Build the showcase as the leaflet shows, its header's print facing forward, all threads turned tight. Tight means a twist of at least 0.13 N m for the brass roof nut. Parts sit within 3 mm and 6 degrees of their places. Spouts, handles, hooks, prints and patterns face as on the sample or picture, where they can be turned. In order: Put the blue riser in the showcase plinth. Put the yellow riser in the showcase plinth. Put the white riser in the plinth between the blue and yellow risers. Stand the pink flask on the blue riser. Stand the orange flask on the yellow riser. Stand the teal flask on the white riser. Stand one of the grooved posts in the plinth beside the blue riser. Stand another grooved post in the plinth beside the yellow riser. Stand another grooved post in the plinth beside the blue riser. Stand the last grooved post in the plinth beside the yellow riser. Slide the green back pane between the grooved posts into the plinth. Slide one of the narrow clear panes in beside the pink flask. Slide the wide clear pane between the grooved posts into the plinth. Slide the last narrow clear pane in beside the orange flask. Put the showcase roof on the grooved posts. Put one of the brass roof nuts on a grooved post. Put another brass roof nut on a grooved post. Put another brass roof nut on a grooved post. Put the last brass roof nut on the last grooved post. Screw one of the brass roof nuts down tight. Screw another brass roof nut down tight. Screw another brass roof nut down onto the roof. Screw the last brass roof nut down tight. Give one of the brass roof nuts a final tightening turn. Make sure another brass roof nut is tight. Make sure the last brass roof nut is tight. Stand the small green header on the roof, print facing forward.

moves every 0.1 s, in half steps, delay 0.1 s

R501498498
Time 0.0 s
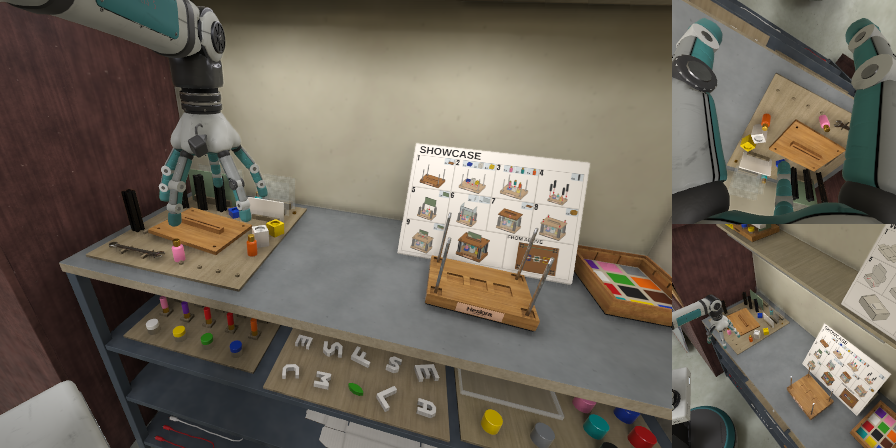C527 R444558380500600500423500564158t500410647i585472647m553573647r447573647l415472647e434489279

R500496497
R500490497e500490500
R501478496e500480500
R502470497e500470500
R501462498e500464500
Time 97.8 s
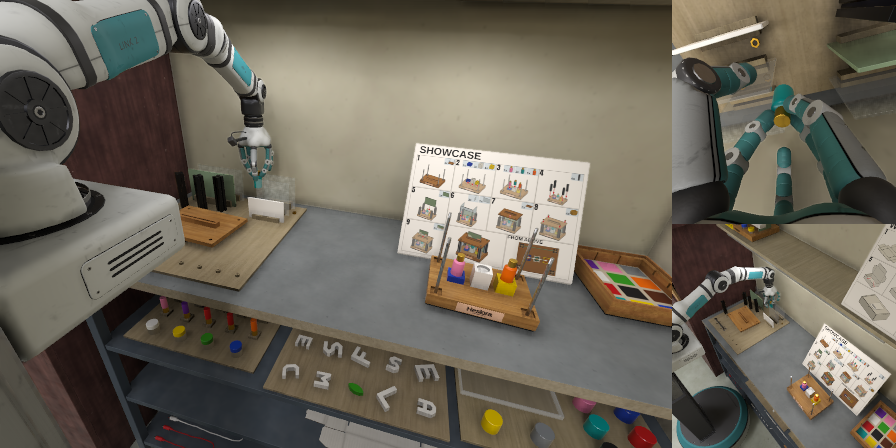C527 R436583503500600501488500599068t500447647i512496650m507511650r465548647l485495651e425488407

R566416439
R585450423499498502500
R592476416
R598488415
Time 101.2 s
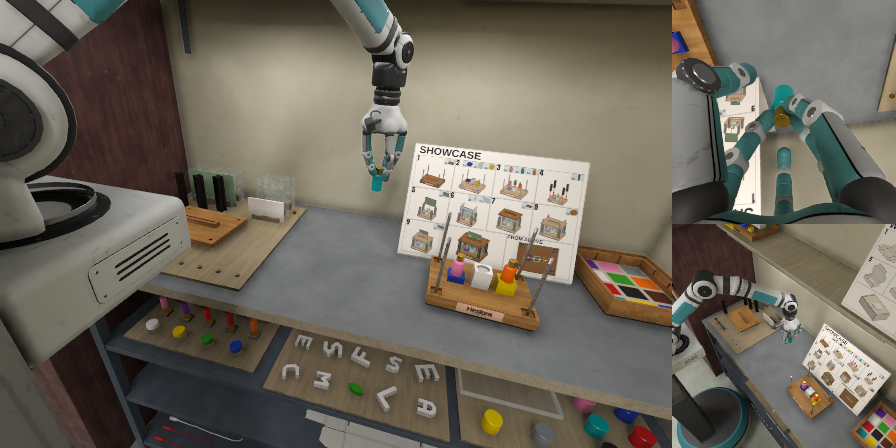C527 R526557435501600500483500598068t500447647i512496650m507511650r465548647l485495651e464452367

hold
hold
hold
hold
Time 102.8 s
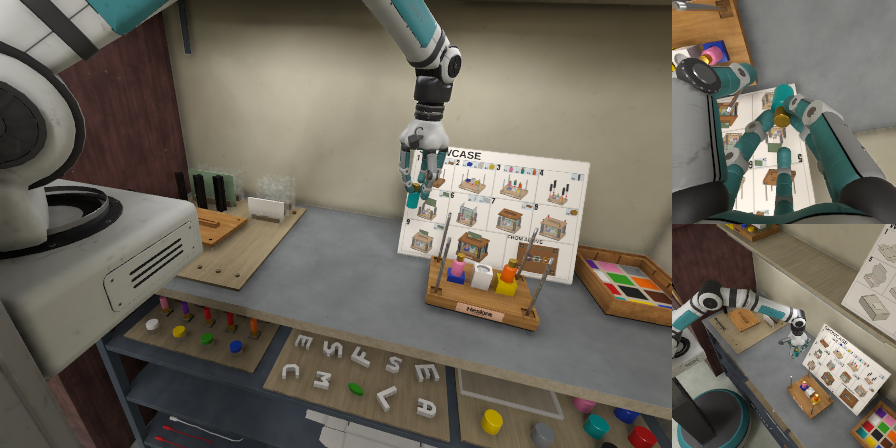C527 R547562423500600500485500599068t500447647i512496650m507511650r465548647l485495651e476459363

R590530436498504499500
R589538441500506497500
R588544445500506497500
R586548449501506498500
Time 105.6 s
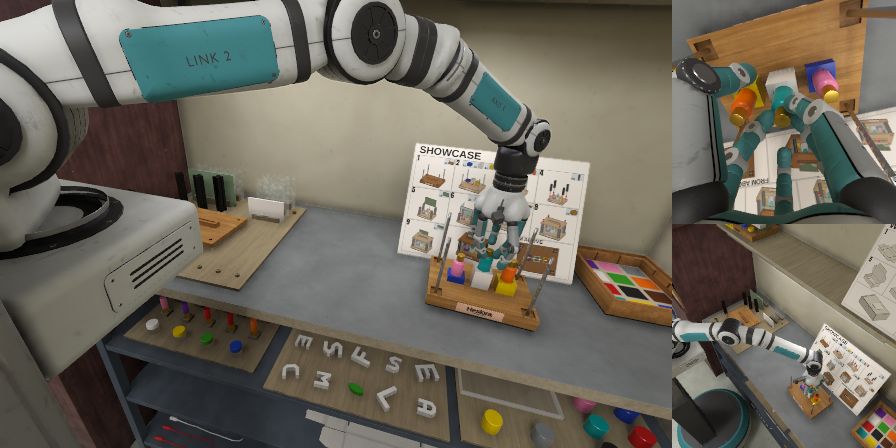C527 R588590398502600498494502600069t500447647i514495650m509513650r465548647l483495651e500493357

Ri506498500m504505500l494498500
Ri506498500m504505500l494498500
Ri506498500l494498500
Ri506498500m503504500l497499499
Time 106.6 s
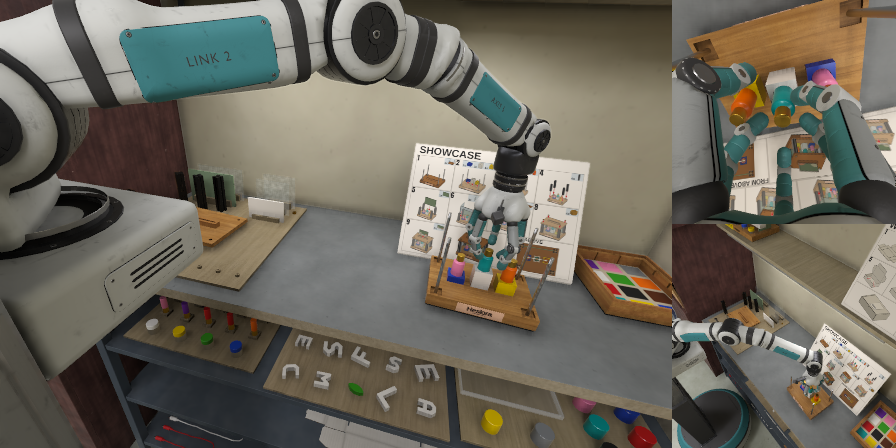C527 R588590398502600498494502600075t500447647i523492649m514520648r465548647l477492649e500493357

R497484498t500506499r503496500
R493466500t500509500m503504499r505493500
R477442508500498500500t500510500r506491500
R457426519500494500500t500511500r507491500
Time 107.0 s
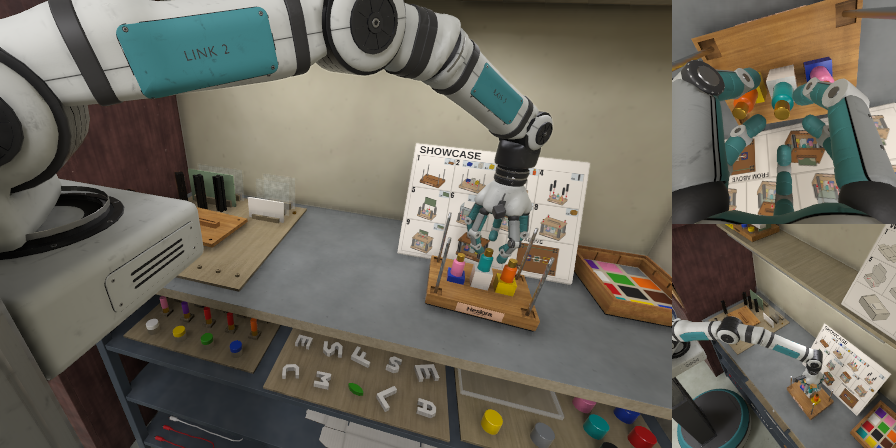C527 R587586398502600498493502600070t500454647i527491647m517523646r469543647l473491647e499491357

R431422532500492500500t500511500r507490500
R406432541500490500500t500511500r507490500
R395444548500488500500t500505500r507490500
R391456550499488502500t500505500r507490500
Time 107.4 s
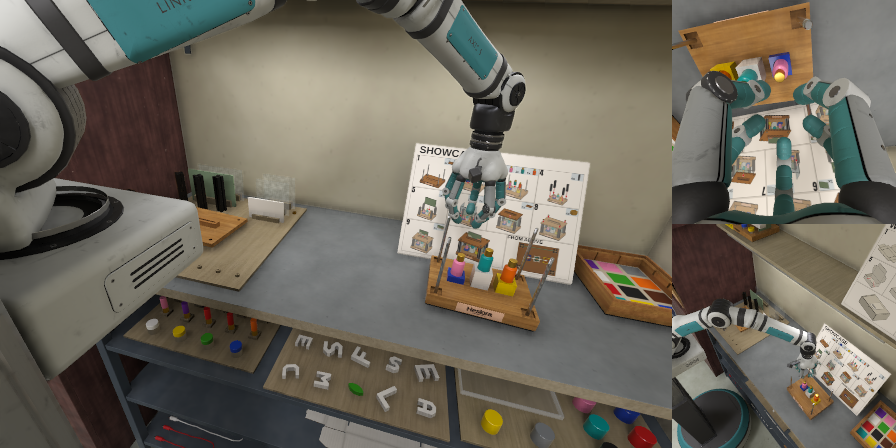C527 R574572405502600498488502599054t500466647i527491647m517524646r476534647l473491647e490471358

R388470550500488503500t500503499i497501498m498497499r502498499l503501498
R387478552500488503500t500507497i492503496m495493496r503496497l508503496
R386484553499488502500t500501500i501500500m501500500r501498500l499500500
R386488553500488500500t500501500i500500501m500499500r502498500l500500501
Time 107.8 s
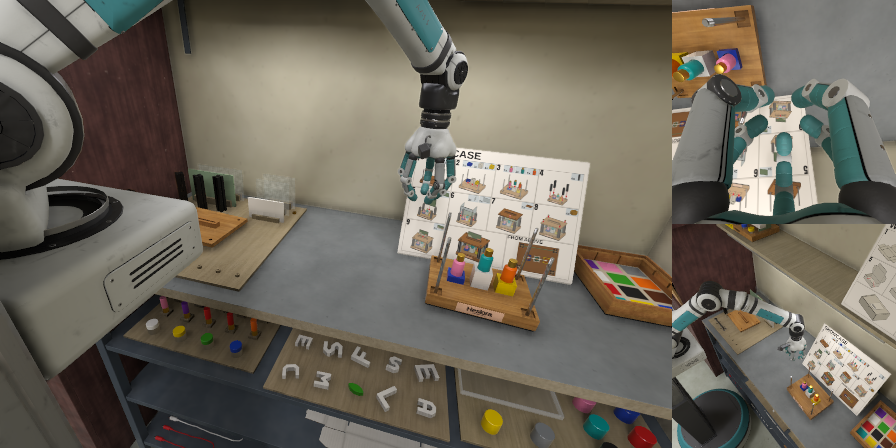C527 R547564417502600498478502597039t500473645i523493644m514520644r482526645l477493645e476457361

R386492553502488501500t500502499i497501499m498498499r504495499l503501499
R386494553500488503500t500499501i503499501m502503502r501499501l497499501
R387498554500488503500m502503502
R387500554502488501500m503504502
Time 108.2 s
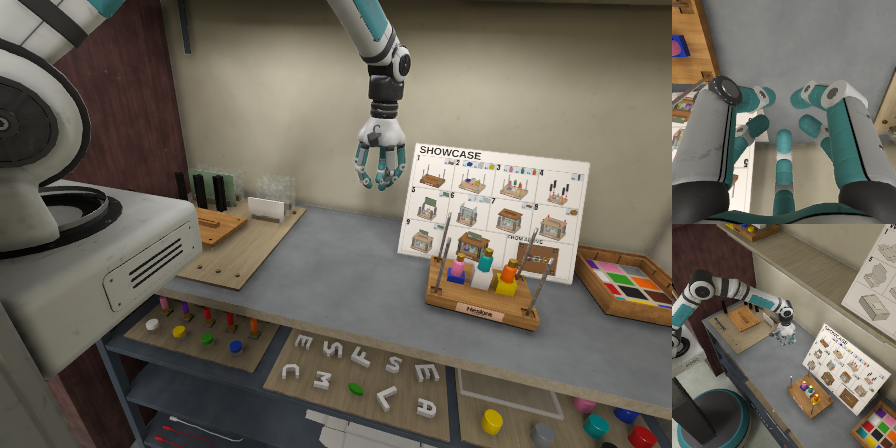C527 R525563428502600498470502595036t500473645i523493645m514520645r484522645l477493645e463449364

R387500554502488501500
R386500553500486503500
R387498552499488502500
R387498552500488500500
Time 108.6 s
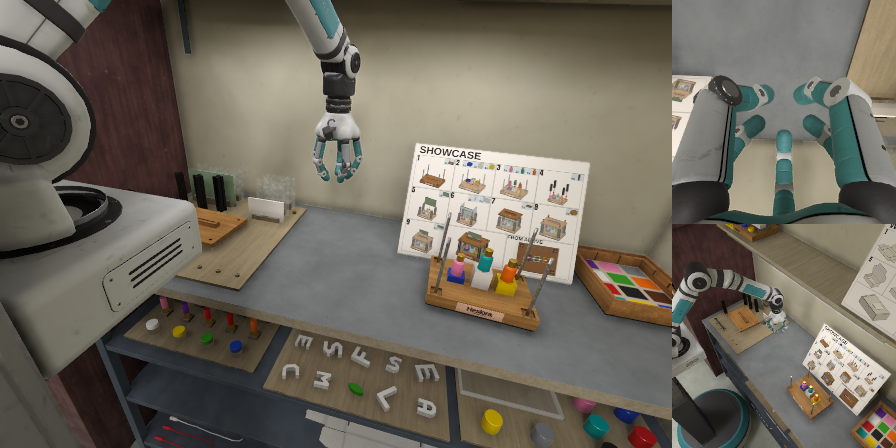C527 R497564442501600499460502592042t500471647i527491646m517524647r483524647l472491647e453446368

R388496553502488501500
R387496552500488503500
R387496552500488503500
R387494552502488501500
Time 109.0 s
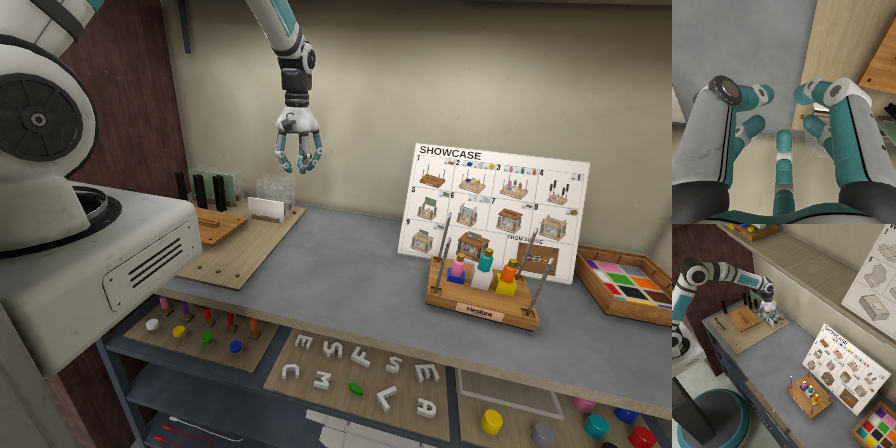C527 R472563453501600499452502588042t500471647i528491646m517524647r483524647l472491647e443446372

R388492550502488501500
R388492550502488501500
R388490550502488501500
R388490550500488503500
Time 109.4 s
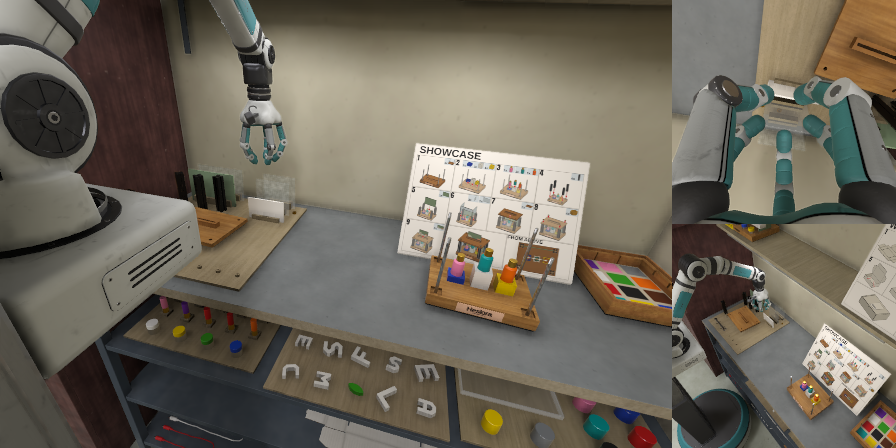C527 R446562465501600499444501583042t500471647i528491646m517524647r483524647l472491647e433447377

R389488548500488503500
R389486548502488501500
R387484547502488501500
R387486547502488501500
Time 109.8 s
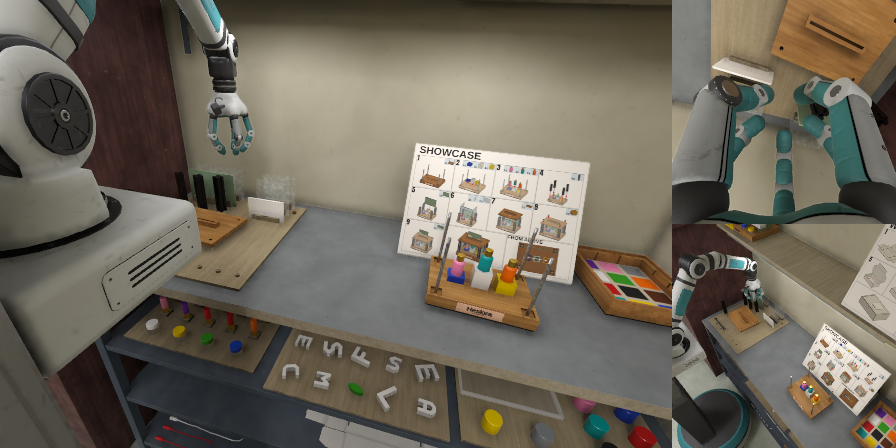C527 R424560475501600499438501578042t500471647i528491646m517524647r483524647l472491647e423452383

R387486547502488501500
R387486547502488501500
R389486548500488503500
R390488547500488503500
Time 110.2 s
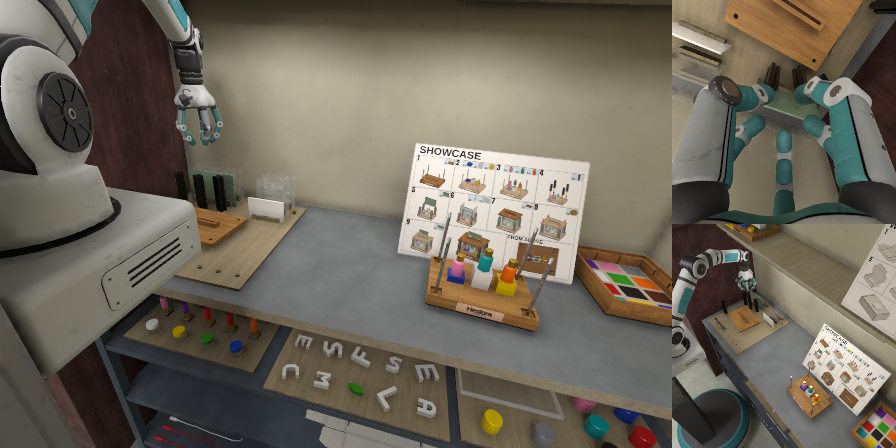C527 R396557487501600500430501571042t500471647i528491646m517524647r483524647l472491647e412461390

R397492544502488501500
R410496536502490501500
R442506522502494501500
R476514510
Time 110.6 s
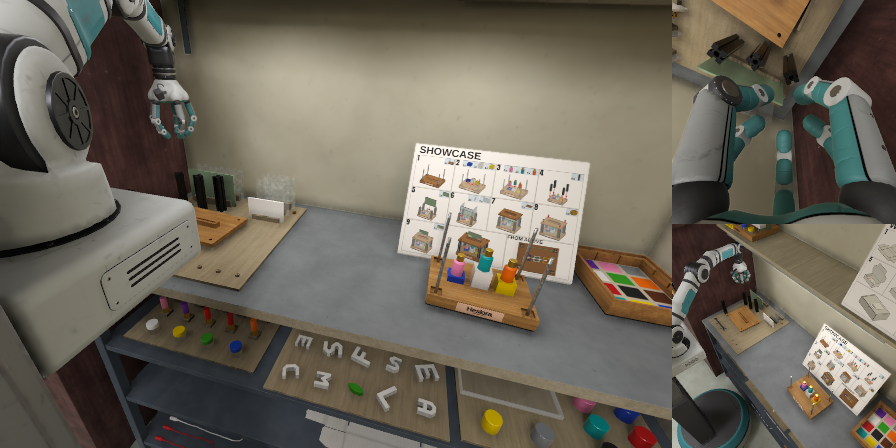C527 R374556496501600500424501566042t500471647i528491646m517524647r483524647l472491647e402477397

R496508502
R501500496
R501498496
hold
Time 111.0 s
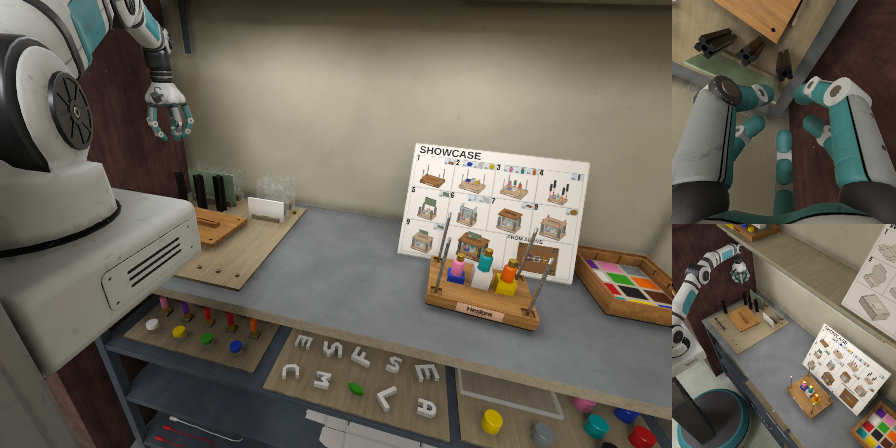C527 R373558497500600500424500565042t500471647i528491646m517524647r483524647l472491647e400481399

hold
hold
hold
R503496495
R506496495
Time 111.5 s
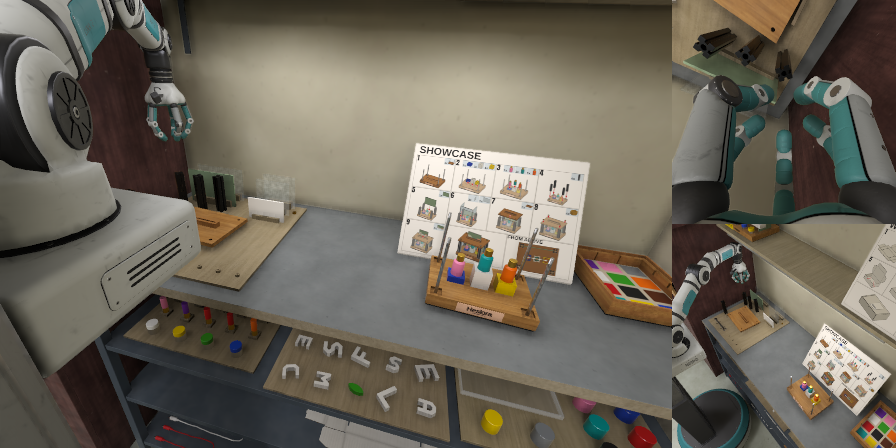C527 R373558497500600500424500565042t500471647i528491646m517524647r483524647l472491647e400481399

hold
hold
hold
R502510497500504500500
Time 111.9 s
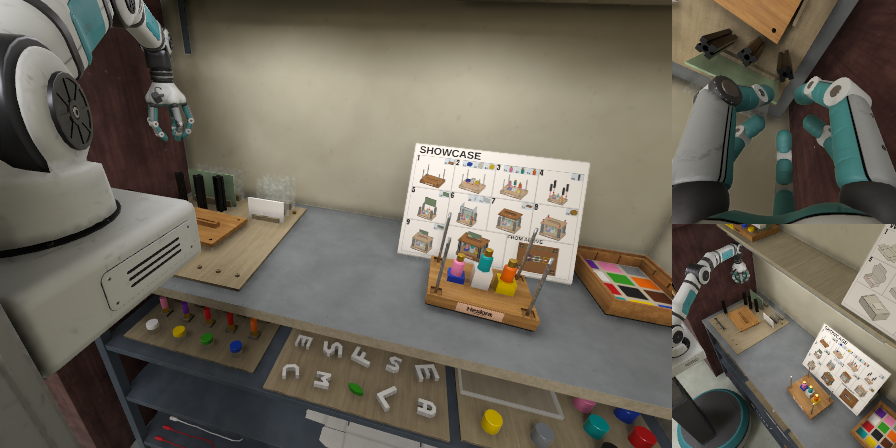C527 R373558497500600500424500565042t500471647i528491646m517524647r483524647l472491647e400481399

R501524496500510500500
R500550497500518500500
R500572497500526500500
R500592497500534500500
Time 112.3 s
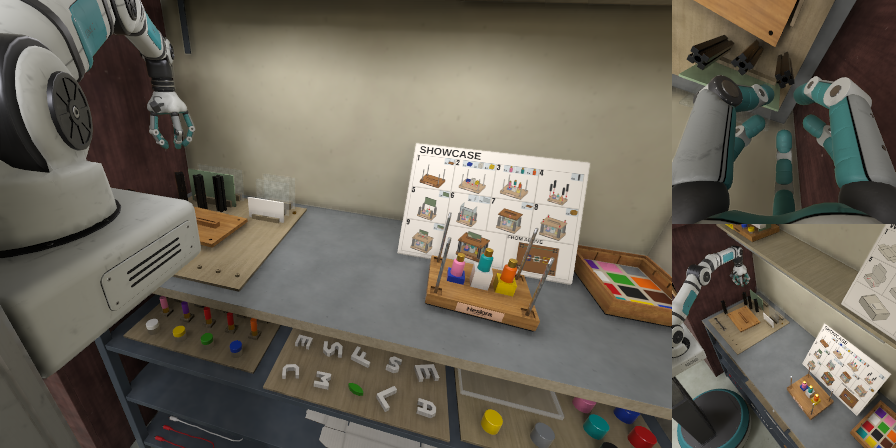C527 R373566497500600500431500573042t500471647i528491646m517524647r483524647l472491647e400483400

R501598496500534500500
R501586496502524501500
R501564496502512501500
R503540495
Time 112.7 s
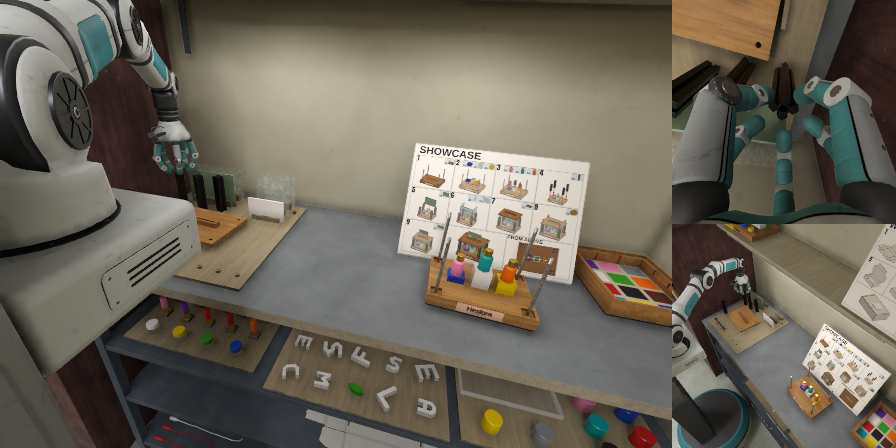C527 R373585497500600500447500585042t500471647i528491646m517524647r483524647l472491647e399492402

R502526497
R502510497
R501502496
hold
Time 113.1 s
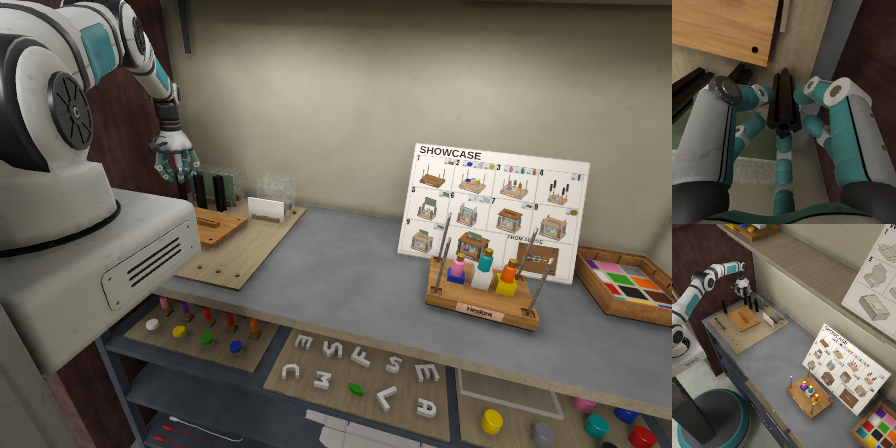C527 R373592497500600500448500586042t500471647i528491646m517524647r483524647l472491647e399496403

hold
Rt500502500i499500500m499498500r501498500l502500500
Rt500506500i495501500m497496500r503495500l505501500
Rm497496500
Rt500506500i495502500m497495500r503495500l505502500
Rt500506500i495502500m497495500r504495500l505502500
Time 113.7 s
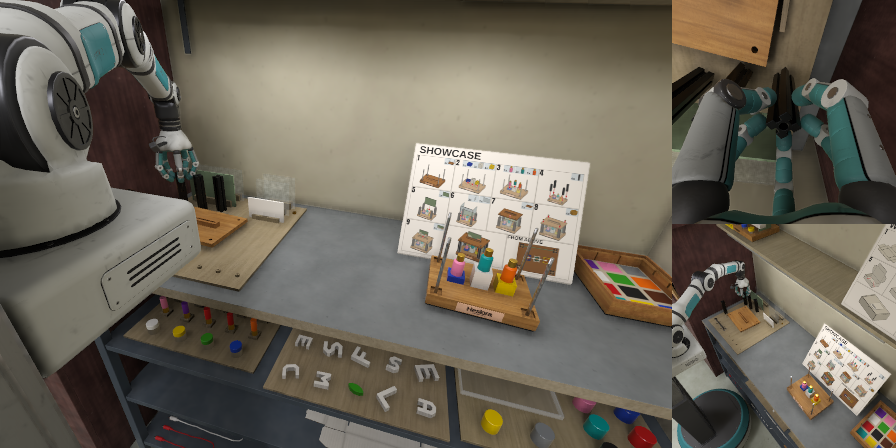C527 R373591497500600500448500586034t500475647i524492647m515521647r485521647l476492647e399495403

Rt500506500i495502500m496495500r504495500l505502500
Rt500506500i495502500m496495500r504495500l505502500
R502498497t500500499i495502500m499499499r501499499l505502500
Rt500502498i499500499m498497498r502497498l502500499
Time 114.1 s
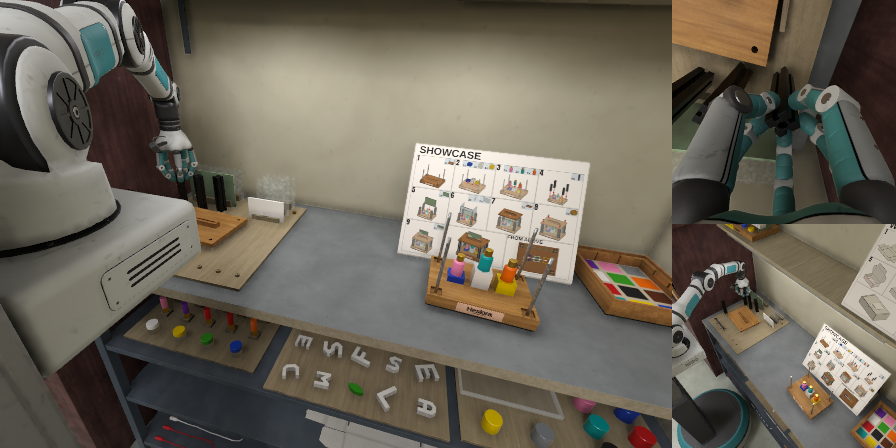C527 R373591497500600500448500586025t500480648i519494647m513518648r488517648l480494647e399495403

Rt500508496i493502496m494491495r506491495l508502496
Rt500514494i486504492m490486491r510485491l514504491
Rt500516492i482506489m488483488r512482488l519506488
Rt500516492m490484490r510483489l518505489
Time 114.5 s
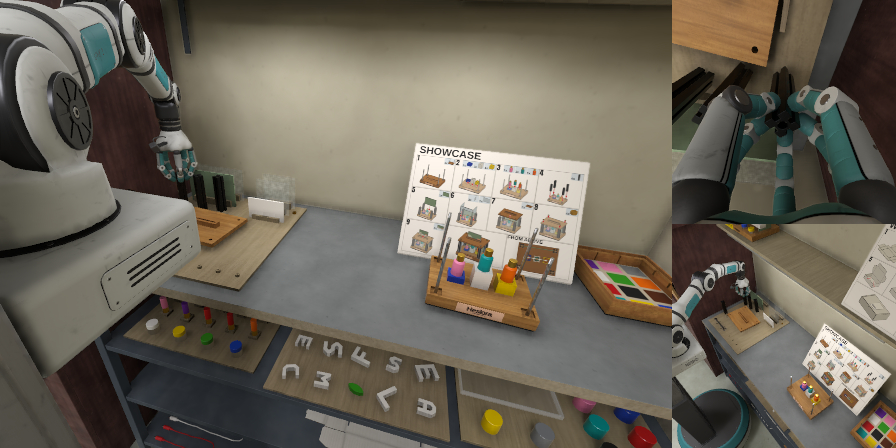C527 R373592497500600500448500586023t500480647i518494647m511516647r489516647l482494647e399495403

Rm493484491r508483490
Ri483505490m495484492r506483491l517504490
hold
hold
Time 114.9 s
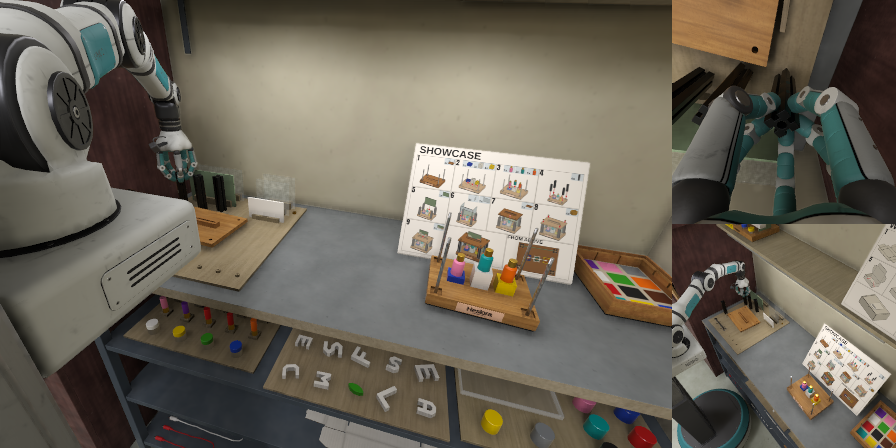C527 R373592497500600500448500586019t500481647i518495646m508515646r492515646l482495646e399495403

R502482497
R503464492i482504490m497484492r504483491l518504490
R514450473500504500500
R527446448500506500500
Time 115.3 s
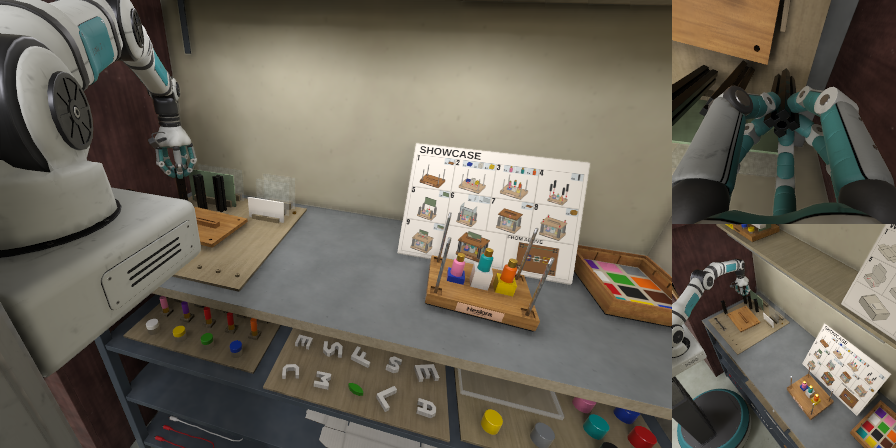C527 R373587496500600500449500586019t500480647i518494646m508515646r492515646l482495646e399493403

R543446430500508500500m499484493r503483492
R555454419500512500500
R571462415498514499500
R588468418497514500500t500517491i482505489m500484493r501483492
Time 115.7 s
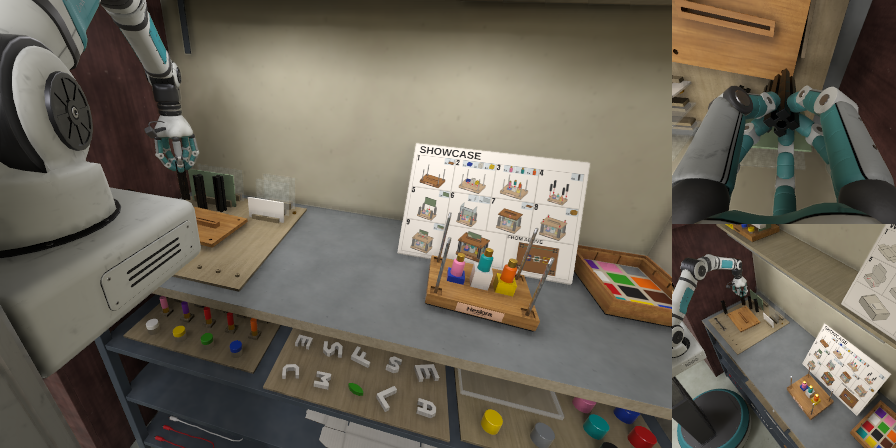C527 R383577481500600501455499589019t500480648i518494646m508515646r492515646l482494646e404469394

R602472423497516500500
R608476428497516500500
R611478432498514499500
R613480436498514499500i481505489m501484494r499483492l518505489
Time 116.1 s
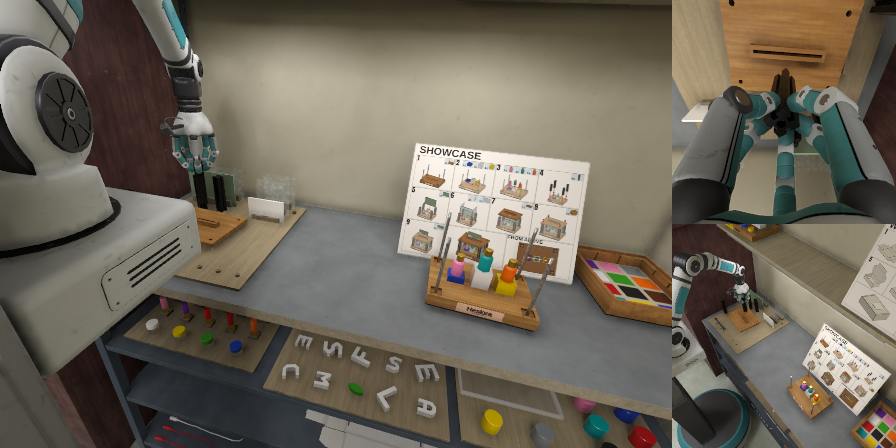C527 R405572465499600500466500594019t500480648i518494646m509514646r492515646l482494646e414452383

R614480437498516499500
R616480438498516499500
R615482439498514499500
R616484441498514499500
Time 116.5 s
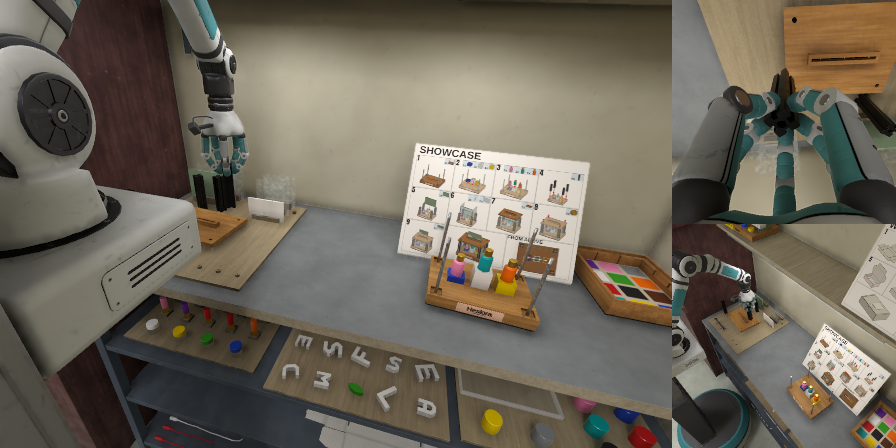C527 R430568452499600499477501597019t500480648i518494646m509514646r492514646l482494646e424443373

R618484442498514499500
R617482443498516499500
R617482443498516499500
R617484443498514499500t500518490i481505488r499483493l519504489
